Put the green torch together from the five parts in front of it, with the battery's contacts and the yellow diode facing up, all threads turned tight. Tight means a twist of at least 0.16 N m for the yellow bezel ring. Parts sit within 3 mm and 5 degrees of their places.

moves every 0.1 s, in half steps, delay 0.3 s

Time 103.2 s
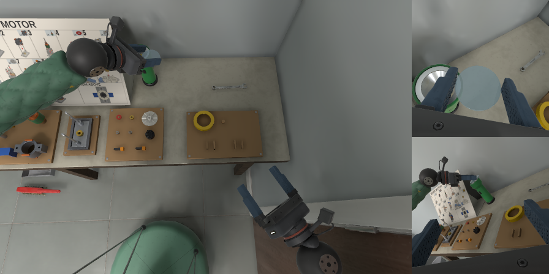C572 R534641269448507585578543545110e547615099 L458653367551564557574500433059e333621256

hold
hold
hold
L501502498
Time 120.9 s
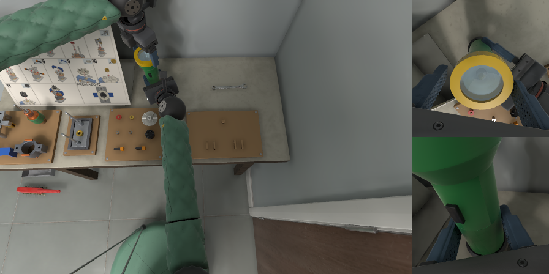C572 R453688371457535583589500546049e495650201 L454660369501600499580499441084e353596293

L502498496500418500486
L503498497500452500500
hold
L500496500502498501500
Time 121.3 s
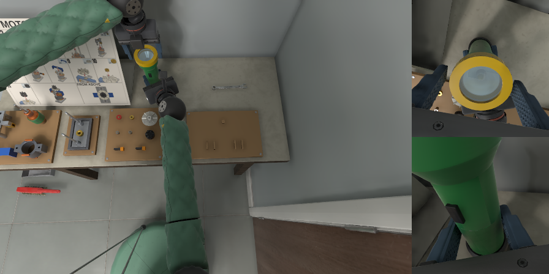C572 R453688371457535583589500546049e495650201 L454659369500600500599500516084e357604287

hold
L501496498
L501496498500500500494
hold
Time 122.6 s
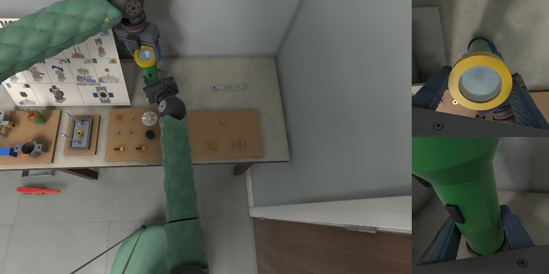C572 R453688372457535583589500546049e495650201 L454660369500600500595500467074e355600291

L502496496502614501500
L501496498500616500500e502466525
L501496498500614500500
L501496498502614501500
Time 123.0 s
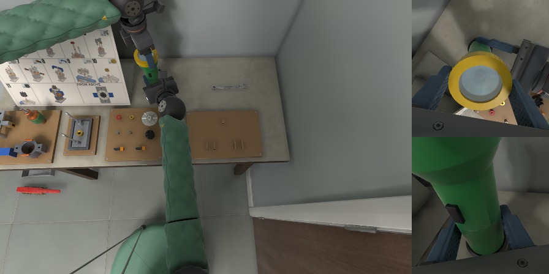C572 R453688372457535583589500546049e495649201 L454660368500600500539500408074e352591296

L501496498502616501500
L501496498500616500500
L503496499500614500500
L503496499502614501500e511476515
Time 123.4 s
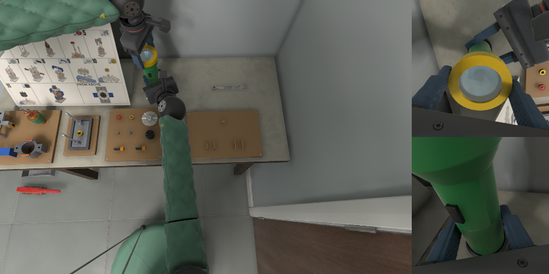C572 R453688372457535583589500546049e494650201 L454660368500600500457500410074e350583300

L503496499502612501500
L501496498500610500500
L501496498500600500500
L501496498501582498510
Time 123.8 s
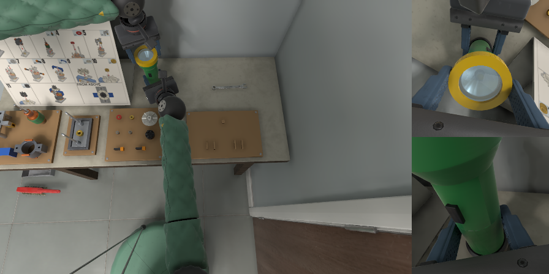C572 R453688372457536583589500546049e494650201 L454660369500600500404500471074e349576304

L503496499501548498500
hold
hold
L502498496500494500500
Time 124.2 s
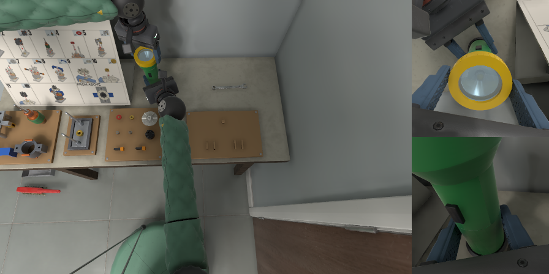C572 R453688372457535583589500546049e494650201 L454660369500600500406500535084e349570307

L502498496500468500500
L502496496500436500500
L502496496500408500500
L501496498500396500500e514534488
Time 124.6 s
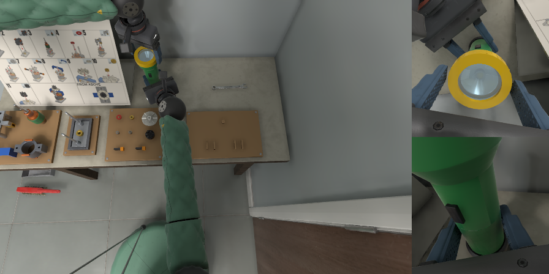C572 R453688371457535583589500546049e495650201 L454660369501600500406500535084e349570307

L501498498500388500500
L502498496500386500500
L503496497500386500500
L503498497500386500500e519542482
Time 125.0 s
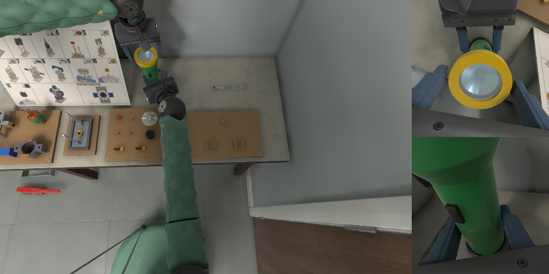C572 R453688371457535583589500546049e495650201 L454660369500600500405500469084e349574305

L503496499500384500500
L502498496500384500500
L501496498500388500500
L503498497500388500500
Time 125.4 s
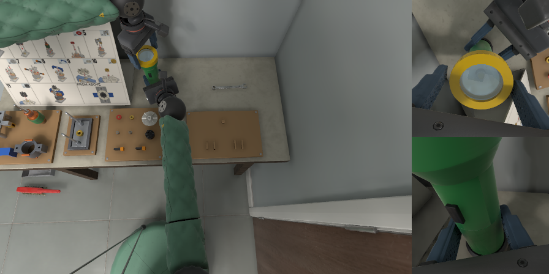C572 R453688371457535583589500546049e495650201 L454660369500600500460500409084e349581301

L502498496500388500500
L502498496500384500500e525544478
L501498498499386502500
L503498499499388502500
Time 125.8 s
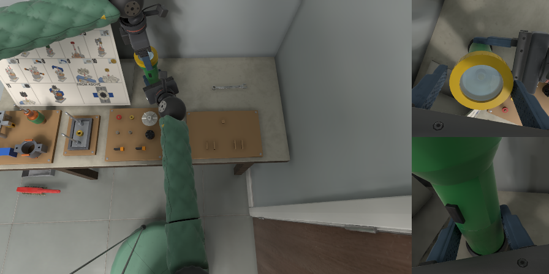C572 R453688371457535583589500546049e495650201 L454660369501600500540500408084e351589297

L503496499502384501500e532542476
L502498496502390501500
L502498496500400500500
L501496498500416500486
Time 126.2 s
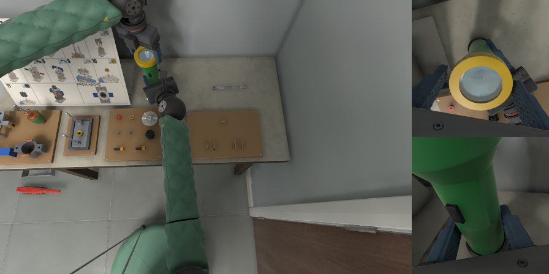C572 R453688371457535583589500546049e495650201 L454660369500600499595499468084e354597292

L501496498500450500500
hold
L501496498501498503500
hold
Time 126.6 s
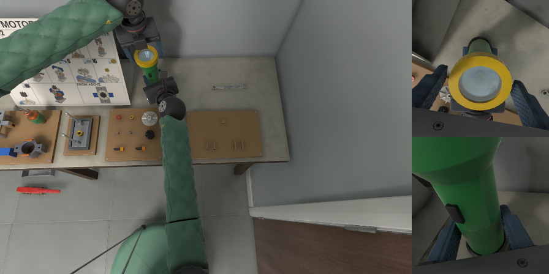C572 R453688371457535583589500546049e495650201 L454660369501600500594499534084e358605286

L501498498500500500500
L501498498500500500494
hold
hold
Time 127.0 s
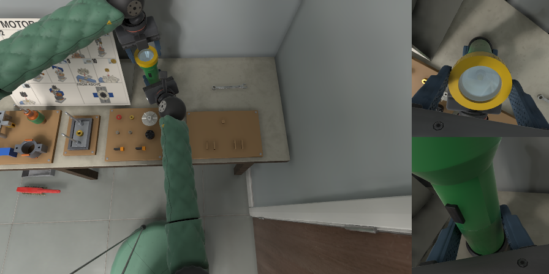C572 R453688371457535583589501546049e495650201 L454660369500600500593500537075e358606286

L501496498500532500500
L501496498500568500500
L501496498502594501500e494468525
L502498496502606501500
L502498496502612501500
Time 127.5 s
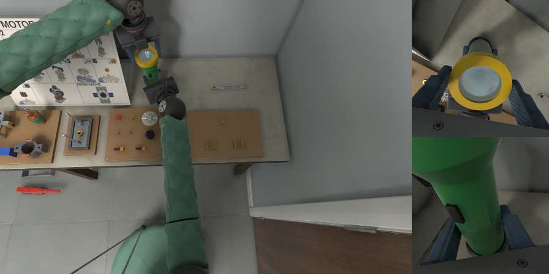C572 R453688371457535583589500546049e495650201 L454660369500600500596500529074e358605287

L501496498500612500500
L501496498500614500500
L501496498502612501500
L501496498502616501500e502466525
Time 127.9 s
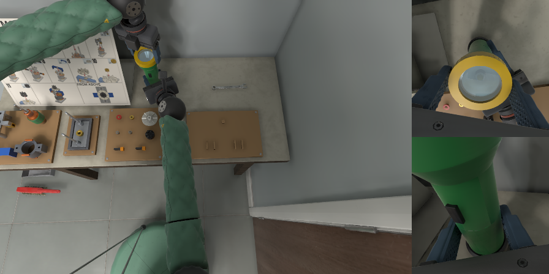C572 R453688371457535583589500546049e495650201 L454660369500600500590500456074e354597292

L501496498500616500500
L501496498500612500500
L501496498500612500500
L501496498502616501500
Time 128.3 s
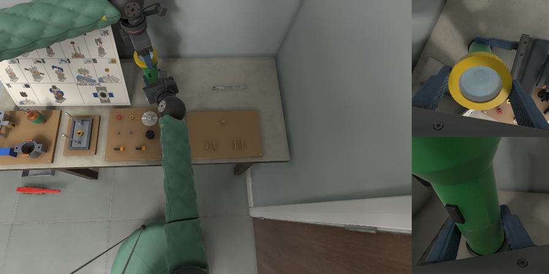C572 R453688372457535583589500546049e494650201 L454660368500600500538500408074e351589297

L503496499502612501500
L503496499502614501500
L503496499500612500500e513476516
L503496499500616500500
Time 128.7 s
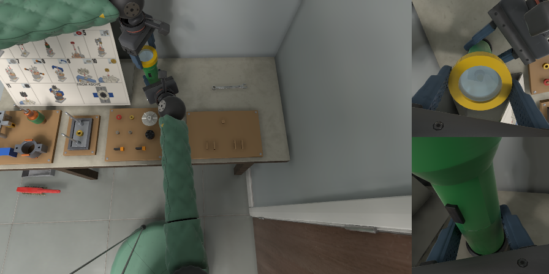C572 R453689372457536583589500546049e494650201 L454660368500600500449500414074e349581302

L501498498502612501500
L503496499502602501500
L503496499500584500510
L503496499500550500500
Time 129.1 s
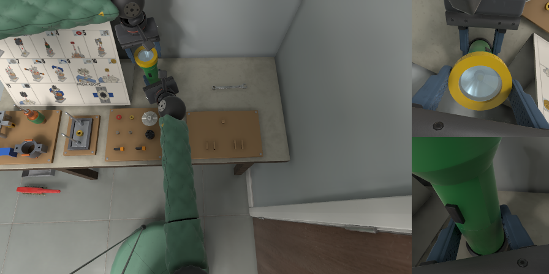C572 R453689372457536583589500546049e494649201 L454661368500600500402500479074e349574305

hold
L502496496501502498500
hold
hold
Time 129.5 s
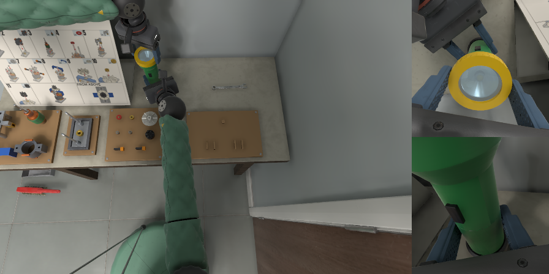C572 R453688372457536583589500546049e494649201 L454661369500600500407500536074e349569307

L503498499500496500500
L503498499500470500500
L502498496500442500500
L502498496500418500500
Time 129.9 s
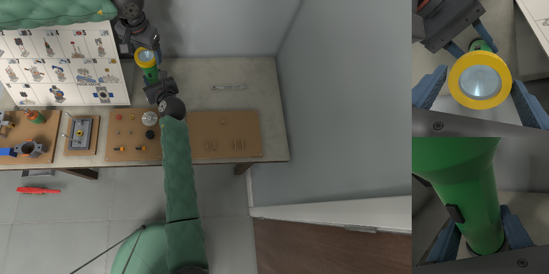C572 R453688371457535583589500546049e495650201 L454660368500600500408500539084e349569307

L501496498500404500500e514534488
L503496499500400500500
L502498496500396500500
L503496499500394500500
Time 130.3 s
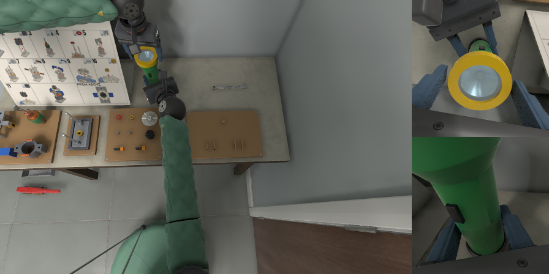C572 R453688371457535583589500546049e495650201 L454661369500600500400500502084e349572306

L502498496500396500500
L502496496500396500500
L502496496500400500500e518538484
L503496499500410500500
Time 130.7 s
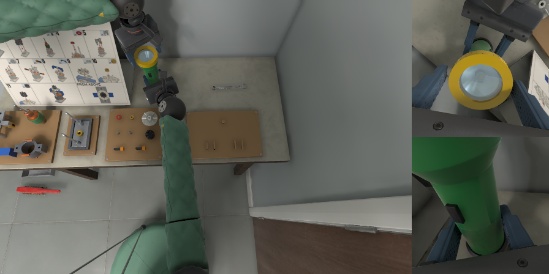C572 R453688371457535583589500546049e495650201 L454661369500600500425500434084e349578303

L503498497500426500485
L501498498502458501500
L502498496502484501500
L501498498
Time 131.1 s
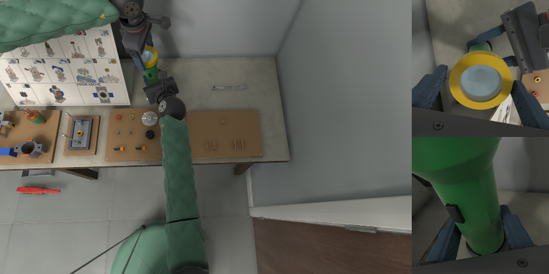C572 R453688371457535583589500546049e495649201 L454660369501600500488500401084e350585299

L501498498500506500500
L501498498499530502493
L501498498501558503504
L503498497502582501500
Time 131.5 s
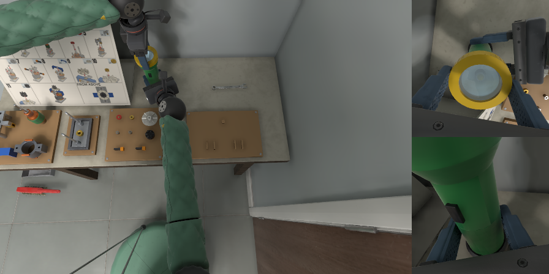C572 R453688371457535583589500546049e495649201 L454660369500600500507500400074e350587298

L501498498500592500500
L501498498500584500500
L501498498500568500500
L502498496500554500500
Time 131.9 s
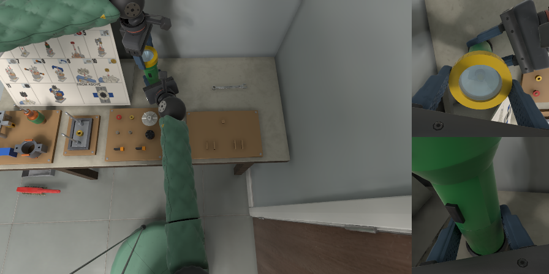C572 R453689371457535583589500546049e495649201 L454660369500600500471500404074e350583301

R502494496502500501500 L502498496500548500500
L503498497502542501500e513498505
L501498498500538500500
L501498498500536500500
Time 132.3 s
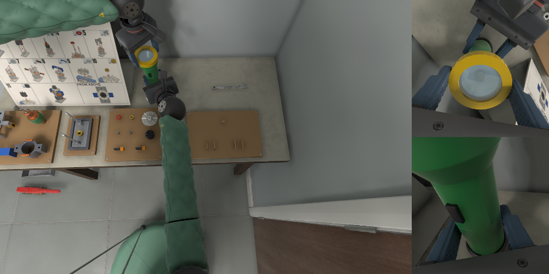C572 R453689372457535583589500546049e495649201 L454661369500600500427500432074e349578303

L501498498500536500500
L501498498502538501500
L501498498502538501500
L502498496500538500500
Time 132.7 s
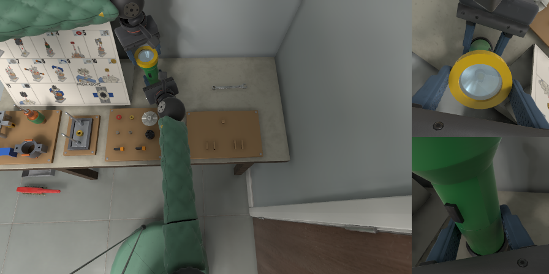C572 R453688371459535584590500544050e493649201 L454661369501600500411500454075e349576304

L502496496499534502500
L503496497499522502500
hold
hold
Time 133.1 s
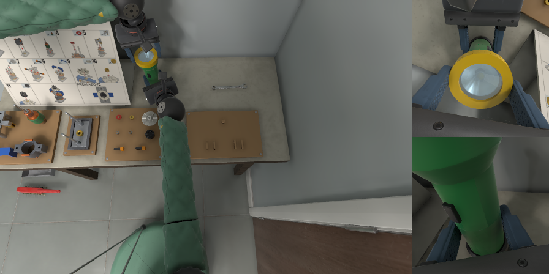C572 R453688371459535584590500544049e494650201 L454661369500600500403501478074e349574305

hold
hold
hold
L502496496
hold
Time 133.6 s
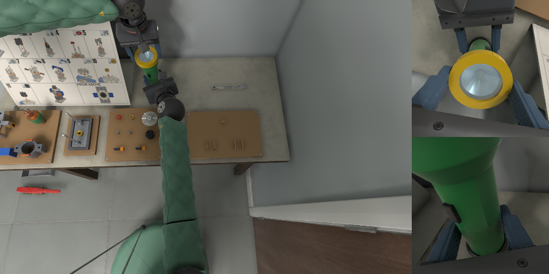C572 R453688371459535584590500544049e493649200 L454661369500600500401500485074e349573306

hold
L502496496500504500510
hold
hold
hold
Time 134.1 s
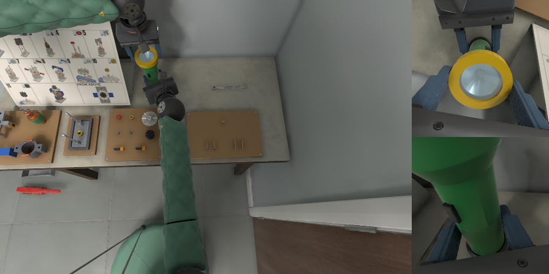C572 R453688371459534584590500544049e493650200 L454661369500600500401500486074e349573306

R501496498500500500524 L501484498
L501464498
L500440494
L501420487
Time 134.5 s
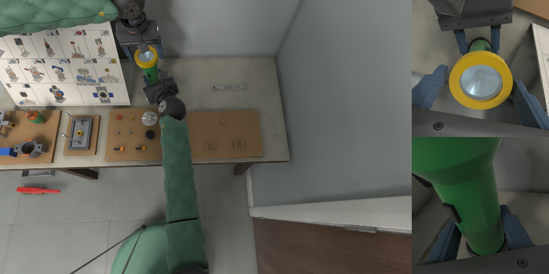C572 R453688371457535583589500546049e495650201 L454660368500600500401500487084e349573306

R507492488 L501414477
R515486469 L501424461
R526478450 L499440456
R534472436 L500454459
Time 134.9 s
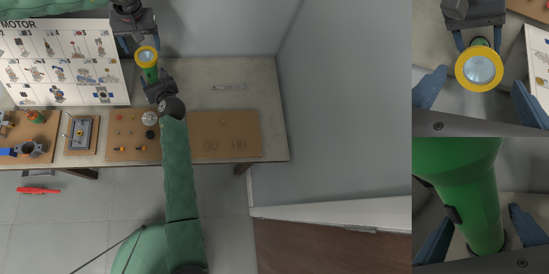C572 R453688371457535583589500546073e495650201 L454647367500600500401500487084e346568307

R535470432 L503472473
R536470431 L504486486
R530474439 L502496496
R525480452
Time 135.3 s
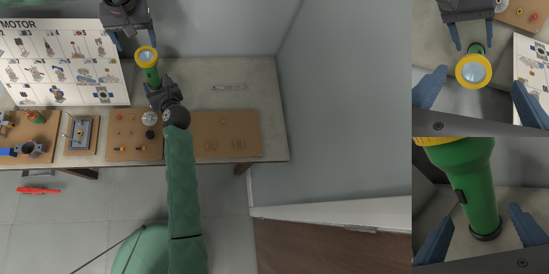C572 R458684361457535583589500545073e496651191 L454636359500600500401500487084e341563307

R517484470
hold
hold
hold
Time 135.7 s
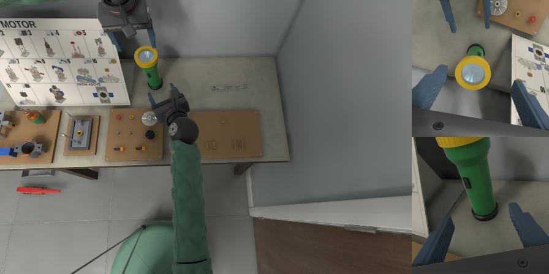C572 R464679349457535583589500546073e499651178 L454635358500600500401500487084e340563307

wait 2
R502498496
hold
R503498499
hold
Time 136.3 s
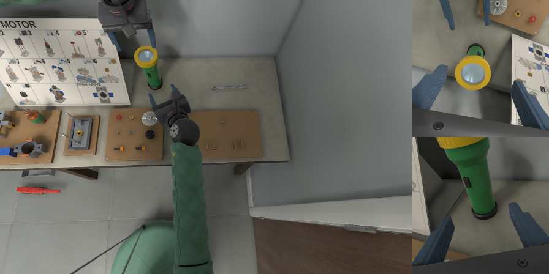C572 R464679349457535583589500546073e500651176 L454636358500600500401500487084e340563307

hold
R501498498
hold
hold
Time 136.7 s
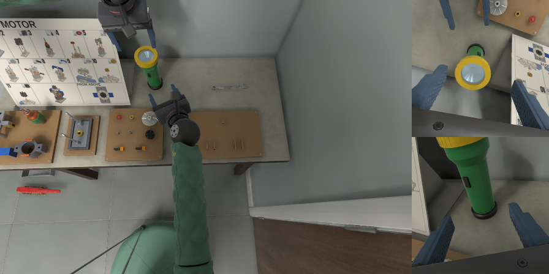C572 R465679348457535583589500546073e500651176 L454635358500600500401500487084e340563307

hold
hold
hold
hold
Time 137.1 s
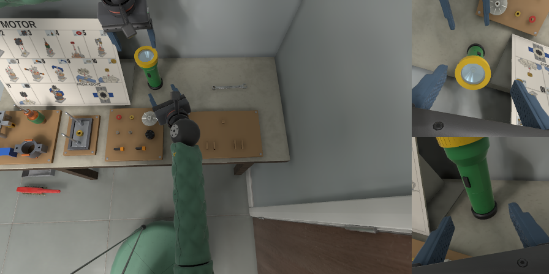C572 R465679349457535583589500546073e500651176 L454635358500600500401500487084e340563307

hold
hold
hold
hold
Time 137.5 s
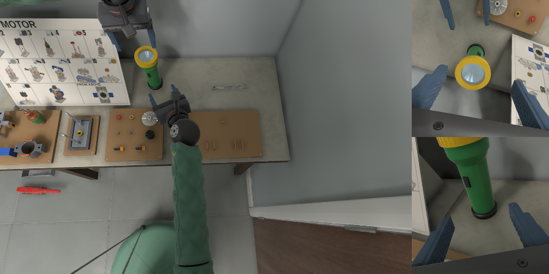C572 R465679349457535583589500546073e500651176 L454635358500600500401500487084e340563307

done
